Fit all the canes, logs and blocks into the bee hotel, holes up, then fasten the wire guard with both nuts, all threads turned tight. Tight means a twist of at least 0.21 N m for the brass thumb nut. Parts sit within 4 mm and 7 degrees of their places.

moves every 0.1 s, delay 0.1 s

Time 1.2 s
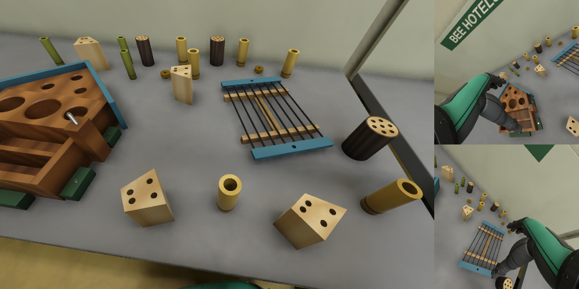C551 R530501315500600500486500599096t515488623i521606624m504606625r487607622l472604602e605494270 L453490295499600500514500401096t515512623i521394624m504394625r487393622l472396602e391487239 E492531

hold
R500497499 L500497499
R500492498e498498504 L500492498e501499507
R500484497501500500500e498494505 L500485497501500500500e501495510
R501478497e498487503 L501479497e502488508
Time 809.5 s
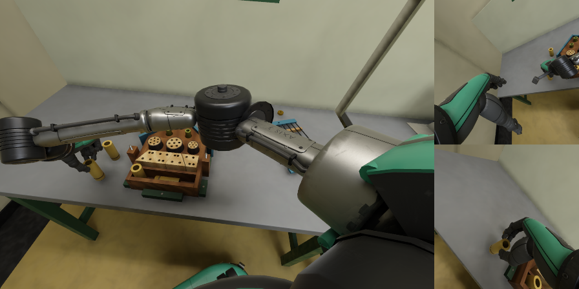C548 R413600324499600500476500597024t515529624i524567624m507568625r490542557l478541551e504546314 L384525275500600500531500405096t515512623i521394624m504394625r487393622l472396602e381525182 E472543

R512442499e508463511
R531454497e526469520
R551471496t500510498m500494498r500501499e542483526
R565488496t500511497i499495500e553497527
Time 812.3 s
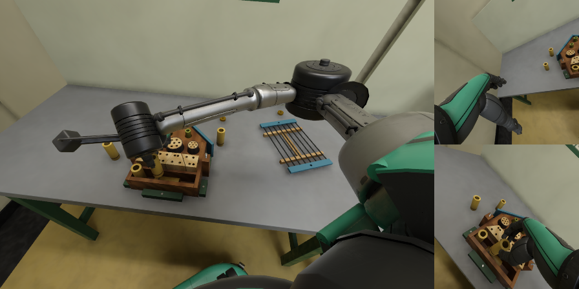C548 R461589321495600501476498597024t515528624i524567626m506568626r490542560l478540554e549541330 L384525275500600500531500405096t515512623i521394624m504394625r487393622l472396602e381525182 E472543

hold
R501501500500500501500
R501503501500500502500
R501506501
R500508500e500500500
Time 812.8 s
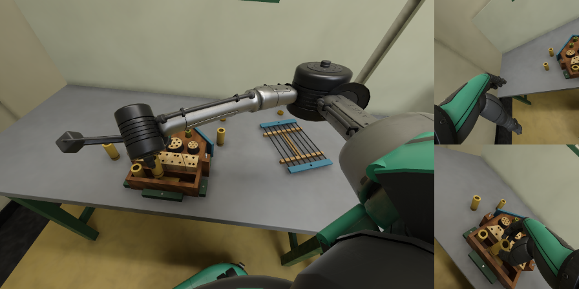C548 R461590321493600501476498597024t515528624i524567626m506568626r490542560l478540554e549541330 L384525275500600500531500405096t515512623i521394624m504394625r487393622l472396602e381525182 E472543

R500508500
R500507500
R500504500
hold
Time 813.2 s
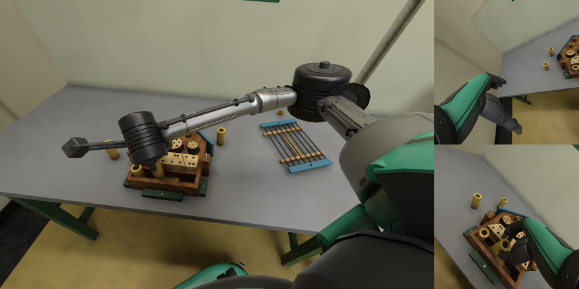C548 R461593321493600501476498597024t515528624i524567626m506568626r490542560l478540554e550542329 L384525275500600500531500405096t515512623i521394624m504394625r487393622l472396602e381525182 E472543

hold
R500504499
R500509499
R500515500
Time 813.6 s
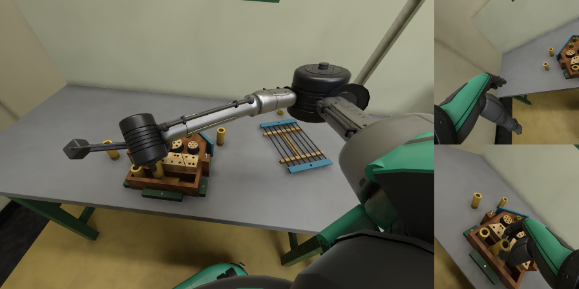C548 R461594321493600501476498597024t515528624i524567626m506568626r490542560l478540554e550542329 L384525275500600500531500405096t515512623i521394624m504394625r487393622l472396602e381525182 E472543

R500516500
R500512500
hold
R500501500
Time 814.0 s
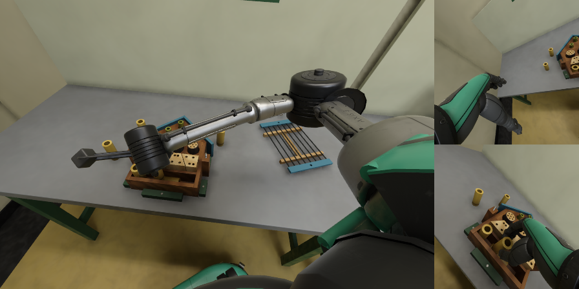C548 R461599321493600501476498597024t515528624i524568626m506567625r490542560l478540554e549545329 L384525275500600500531500405096t515512623i521394624m504394625r487393622l472396602e381525182 E472543

Ri499497499m501498499
hold
hold
R500495500t500506499
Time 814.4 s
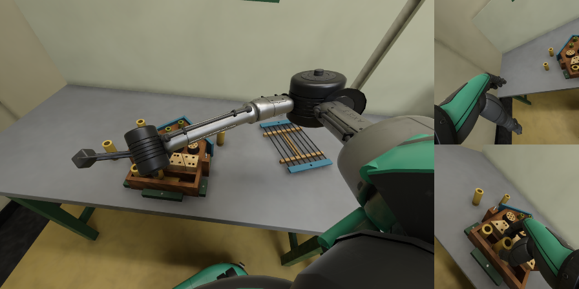C548 R461599321493600501476498597024t515528624i524567625m507567625r490542560l478540554e550545329 L384525275500600500531500405096t515512623i521394624m504394625r487393622l472396602e381525182 E472543

R500488500i499497499m500497500r500500499l501500499
R500480500t501507499l501501499
R500476500m500497499r500500498
R500481500t501506498l500501499e499489502
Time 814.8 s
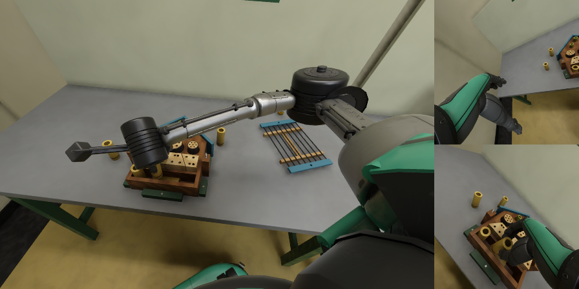C548 R461594321493600501476498597024t515528625i523567625m507567626r490542559l479541553e550544329 L384525275500600500531500405096t515512623i521394624m504394625r487393622l472396602e381525182 E472543

R500488500t500505498i500497499m500498499
R500494500t500504499r500500501
R500496500t500506499l500499501
Rt501509498i499495499m500496499r500501500l501500500
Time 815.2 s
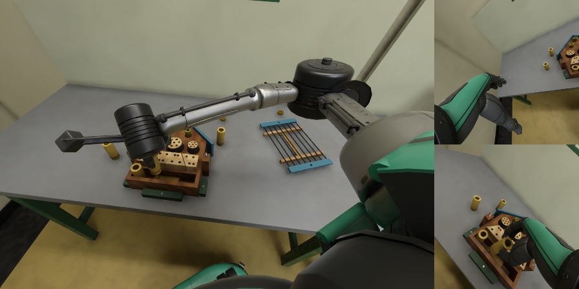C548 R461589321493600501476498597024t515528624i524567625m507567625r490542558l478541553e550540330 L384525275500600500531500405096t515512623i521394624m504394625r487393622l472396602e381525182 E472543

Rr500501498l500500499
hold
Rt501508498i500496499
Rm500497499l500501499
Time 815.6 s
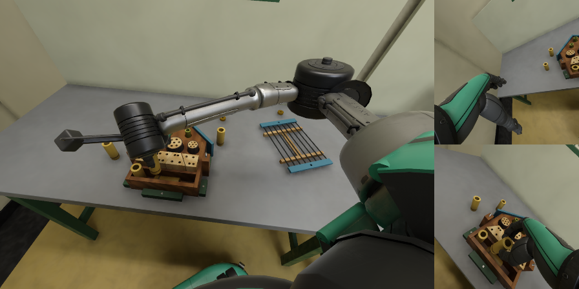C548 R461589321493600501476498597023t515528624i523567625m507567625r490543557l478541552e549540330 L384525275500600500531500405096t515512623i521394624m504394625r487393622l472396602e381525182 E472543

Rt501507498
R500498500t501507499
R500491499l501500500
R498482500
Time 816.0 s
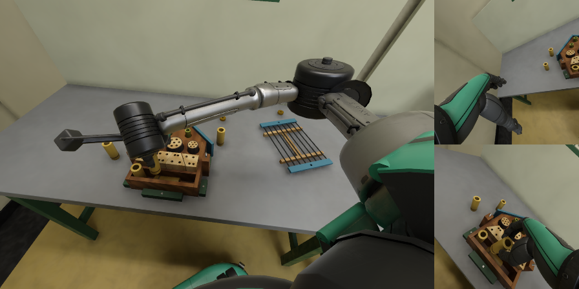C548 R461589321493600501476498597024t515528624i524567625m507567625r490543557l478542551e549540330 L384525275500600500531500405096t515512623i521394624m504394625r487393622l472396602e381525182 E472543

R486472501i499497499
R470467502499500499500t501506498m500498499l500499501
R451474502499500498500t501505499r500500501e451485496
R438486503499500498500t500505499i499497500r500499502l500499502e440488490
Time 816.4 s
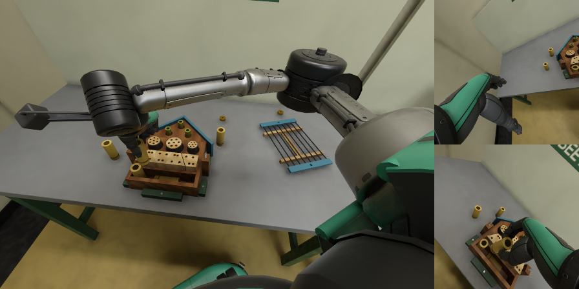C548 R453577322494600500476499597024t515528624i524567625m507567625r490543557l478541552e543537330 L384525275500600500531500405096t515512623i521394624m504394625r487393622l472396602e381525182 E472543

R432496504500500498500t500507498i499496499e437493484
R432502504t501510498i499495499m500496499r499500500l501500500e439497479
R435511504501500500500r500501498l501501499e442501474
R442522504501500500500r500501498l500501498
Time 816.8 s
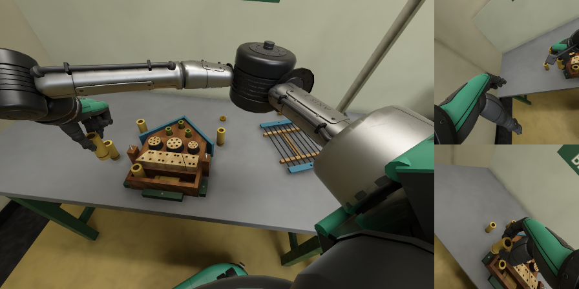C548 R426576323497600499476500597023t515528624i523567625m507567625r490542558l478541553e519533324 L384525275500600500531500405096t515512623i521394624m504394625r487393622l472396602e381525182 E472543

R463541503
R484555502t501508498
R498556501t500507498i500496499m499497499r500500499e499525496
R501547501
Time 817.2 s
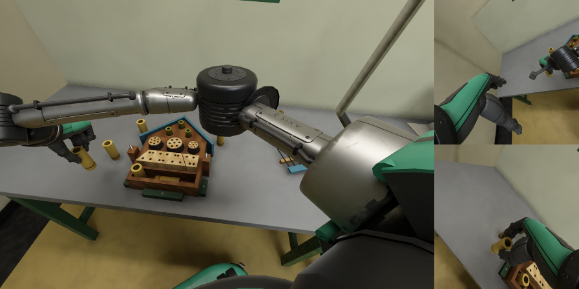C547 R413594324498600500476500597023t515528625i523567625m507567625r490543557l478542551e505539315 L384525275500600500531500405096t515512623i521394624m504394625r487393622l472396602e381525182 E472543

R501531500t500506498
R500518500m500498500r500500501l501500501e501513497
R500507500e502511498
R501504500t501507499e502510499
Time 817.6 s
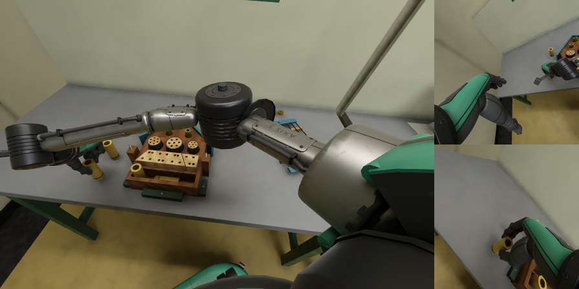C548 R413605324498600500476499597024t515528624i524567625m506567625r490543557l478542551e505546314 L384525275500600500531500405096t515512623i521394624m504394625r487393622l472396602e381525182 E472543

R501502500m500497499
hold
hold
Rt501506498i499497499m500498499
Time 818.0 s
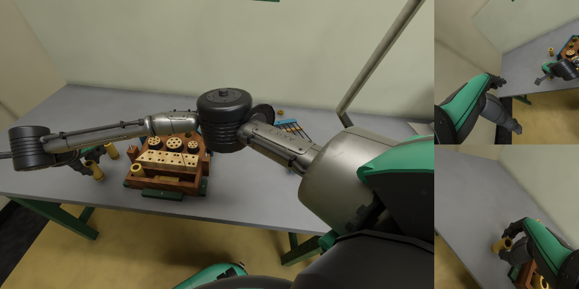C548 R413606324497600500476499597023t515528625i524567625m506567625r490543557l479542552e505548313 L384525275500600500531500405096t515512623i521394624m504394625r487393622l472396602e381525182 E472543

hold
Rt501505499r500499501l500499501
R500500500t501507499i500496499m500497499
R500503500t501509498i500495499r499500500
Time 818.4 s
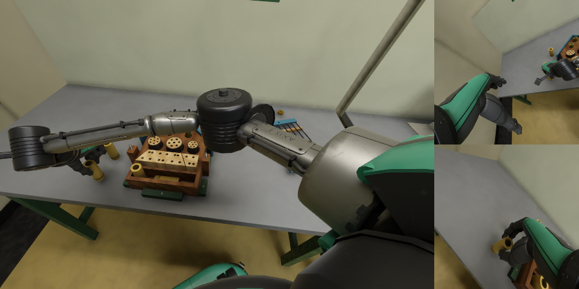C548 R413606324497600500476499597024t515528624i523567625m506567625r490542558l478541552e505548313 L384525275500600500531500405096t515512623i521394624m504394625r487393622l472396602e381525182 E472543

R500505500500500499500r499501499l500501499
R500506500i499495499r500501498
R500505500500500499500t500507498
R500504500
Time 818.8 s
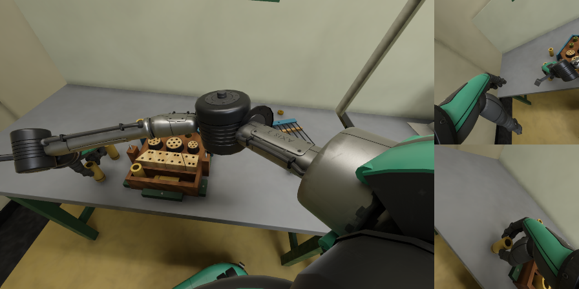C548 R413607324498600500476499597023t515529624i524567625m506567625r490543557l478542552e504549313 L384525275500600500531500405096t515512623i521394624m504394625r487393622l472396602e381525182 E472543

hold
Rt501507499i499496499
hold
hold
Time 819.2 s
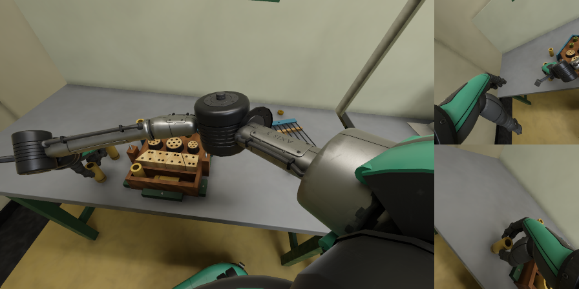C548 R413608324499600500476500597023t515528624i524567625m506567625r490543556l478542552e504549312 L384525275500600500531500405096t515512623i521394624m504394625r487393622l472396602e381525182 E472543

Rt500504499i500498500m500499500
Rt500500499i501500500m500500501
Rt500499500i500501500m500501500
Rt500498500i500502500m500502500
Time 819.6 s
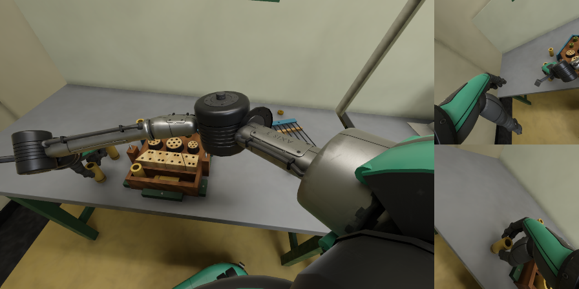C548 R413608324499600500476500597025t515527624i524568625m506567626r490543556l478542552e504549312 L384525275500600500531500405096t515512623i521394624m504394625r487393622l472396602e381525182 E472543

Rt500498500i499502500m500503499
Rt500497500i500503500m500503500
Rt500491500i500508500m500508500r500499502l501498502
Rt500488500i500511500m500510500r500497504l500499503
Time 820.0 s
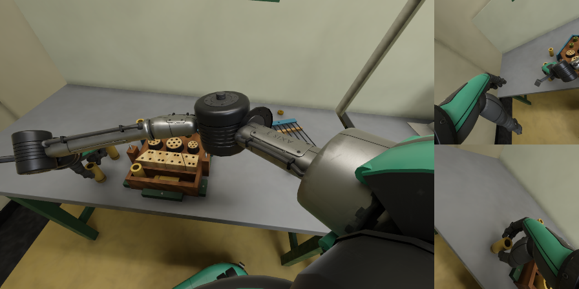C548 R413608324499600500476500597031t515525624i524571625m506570625r490543556l478542552e504549312 L384525275500600500531500405096t515512623i521394624m504394625r487393622l472396602e381525182 E472543

Ri500507500r500498506l500498505
Ri500503500r500499504l500499503
Ri500501500
Rr500500502l501500502
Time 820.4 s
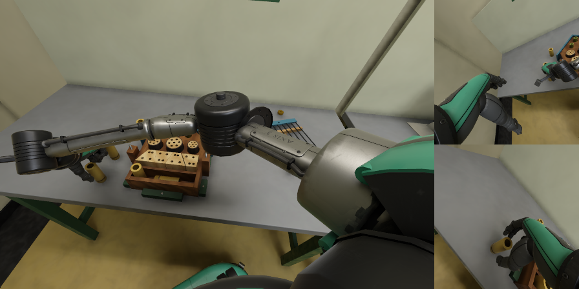C548 R413608324499600500476500597051t515513624i524580625m506580625r490540562l478539556e504549312 L384525275500600500531500405096t515512623i521394624m504394625r487393622l472396602e381525182 E472543

Rr500500502
Rr500500502
Rr500500502l500500502
Rr500500502
hold
R501496500
R501489499
R500477500
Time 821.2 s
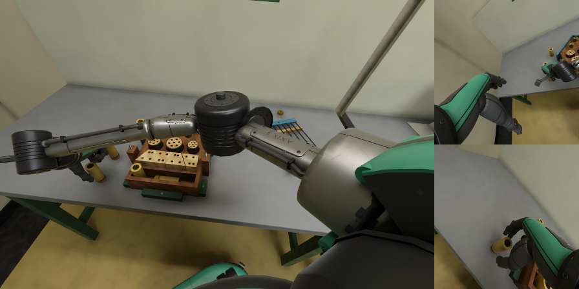C548 R413608324499600500476500597052t515513624i524580625m506580625r490540566l478539559e504549313 L384525275500600500531500405096t515512623i521394624m504394625r487393622l472396602e381525182 E472543

R500463500
R500456500500500499500
R501458499e498478503
R500467499
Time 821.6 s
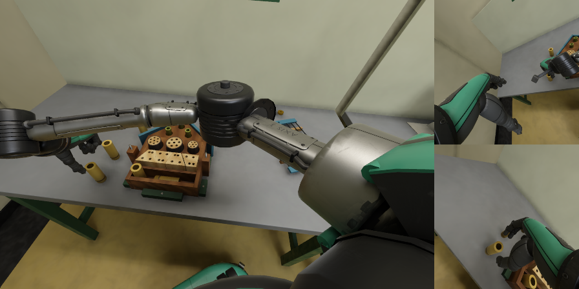C548 R413595324499600500476499597052t515513624i524580625m506580625r490540566l478539559e505544314 L384525275500600500531500405096t515512623i521394624m504394625r487393622l472396602e381525182 E472543

R500477500499500499500
R500488500
R500495500
hold
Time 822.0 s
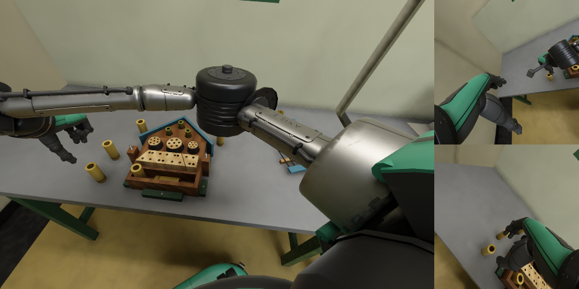C548 R413585324500600499476501597052t515513624i524580625m506580625r490540566l478539559e504539315 L384525275500600500531500405096t515512623i521394624m504394625r487393622l472396602e381525182 E472543

hold
R500506500501500500500t500501500
R499514500t501505500i500498500m500498500r500500499
R499523500t500502500r499500500
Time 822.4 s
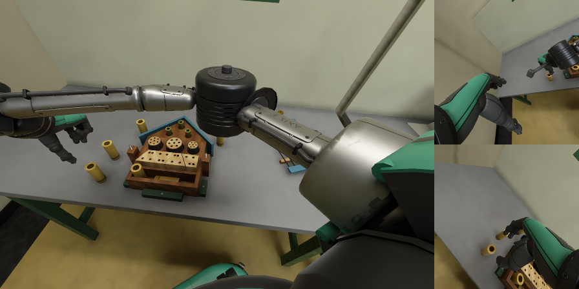C548 R413586324500600500476500597051t515514624i524580625m506580625r490540566l478539559e504539315 L384525275500600500531500405096t515512623i521394624m504394625r487393622l472396602e381525182 E472543

R499527501t500502500i500499500m500499500r499500500
R500522501t500506499i500497500m500497499r500500499l501500499
R500514500t500501500i500499500m500499500r501500500l501500500
R500506500t500505500i500497500m500497500r500500499l500500499
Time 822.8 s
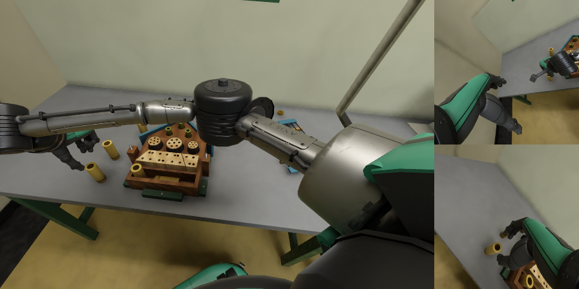C548 R413596324500600500476500597043t515519624i524577625m506577625r490540565l479539559e504544313 L384525275500600500531500405096t515512623i521394624m504394625r487393622l472396602e381525182 E472543

R500503500t500498500i500499500m500499500r500500501l500500501
R501501500
hold
hold
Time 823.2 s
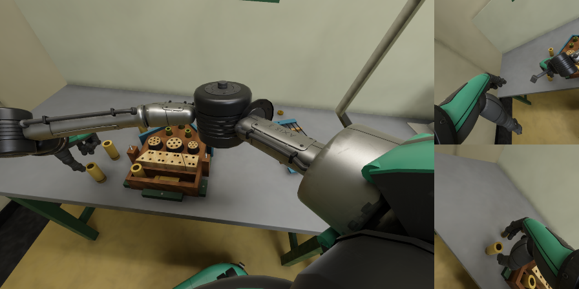C548 R413597324500600500476500597043t515518624i524576625m506576625r490540566l479539560e504545313 L384525275500600500531500405096t515512623i521394624m504394625r487393622l472396602e381525182 E472543

hold
R500505500t500502500i500499500
R500511500t500506500i500497500m500498500r500500498l500500498
R500517500t500504500i500496500m500497500r500500499l500499500
R499517500t500503500i500498500m500498500l500500499
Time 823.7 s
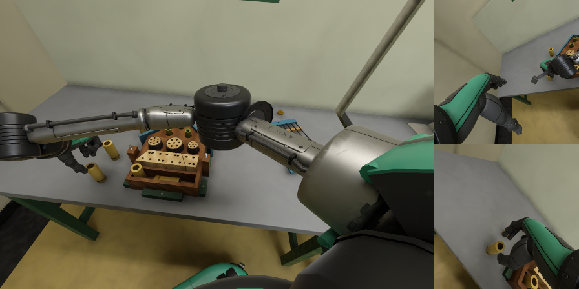C548 R413600324500600500476500597039t515521624i524574625m506575625r490540565l479539559e504546313 L384525275500600500531500405096t515512623i521394624m504394625r487393622l472396602e381525182 E472543

R500514500t500500501i500499500r500500501l500500501e500503499
R500509499t500500501
Rt500506499i500496500m500497500r500500499l501500499
Rt500501499i500501500m500500501r500500501l501500500
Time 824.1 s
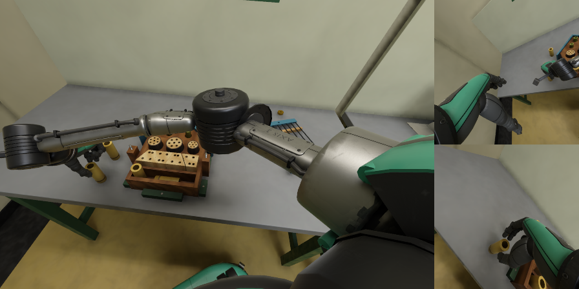C548 R413605324500600500476500597036t515522625i524572625m506573625r490540566l478539560e503548312 L384525275500600500531500405096t515512623i521394624m504394625r487393622l472396602e381525182 E472543

Rt500506499i500498500m500498500r500500499l501500499
Rt500500501i500498500r500500501l500500501
Rt500502501i500495500m500495500
Rt500502500i500495500
Rm500496500
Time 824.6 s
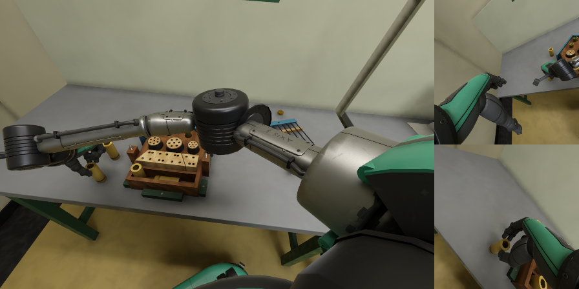C548 R413605324500600500476500597029t515526625i524569625m506570625r490540566l479539560e503548312 L384525275500600500531500405096t515512623i521394624m504394625r487393622l472396602e381525182 E472543

Rt500505499i500499500m500499500
Rt501510498i499497499m500498499r500500498l500500498
Rt501515496i499494498m500495498r500500497l501500497
Ri499493498
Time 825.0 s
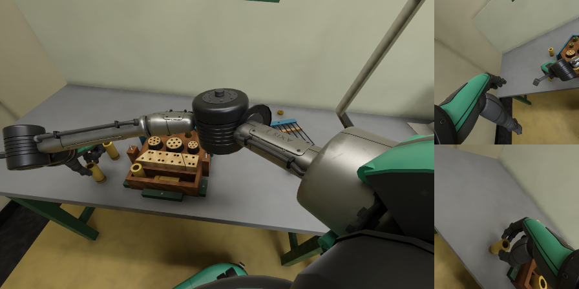C548 R413605324500600500476500597024t515528624i524567625m506568625r490540566l479539559e503548312 L384525275500600500531500405096t515512623i521394624m504394625r487393622l472396602e381525182 E472543

Rt501512497i499492498m500494498r500500497l501501497
Rr500500497
Rl500500498
Rr500500497l500500498
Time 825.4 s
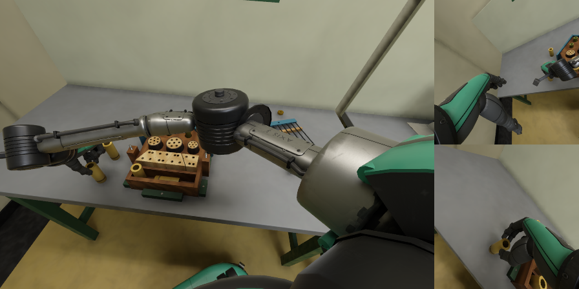C548 R413605324500600500476500597023t515529624i524567625m506567625r490540562l479540556e503548312 L384525275500600500531500405096t515512623i521394624m504394625r487393622l472396602e381525182 E472543

Rt501511497m500495498l500500498
Rt501510497i499493498r500501497l500501498
Rt501510498l500501498
Ri499494499m500496499r500501498l500501498
